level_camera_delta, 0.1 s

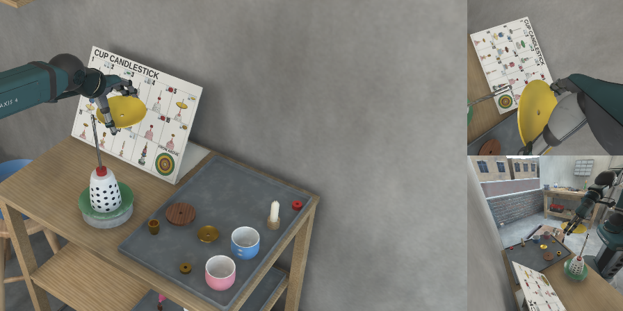R -246 782 1092, 34 94 4, 18 -11 98, 96, tips 16 -15 121, 21 111 121, 4 109 124. Base. Camera 1121, 2 64 77, 100 -3 0

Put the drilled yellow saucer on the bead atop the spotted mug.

R453483504495489500500t498511502i498485504m501490501
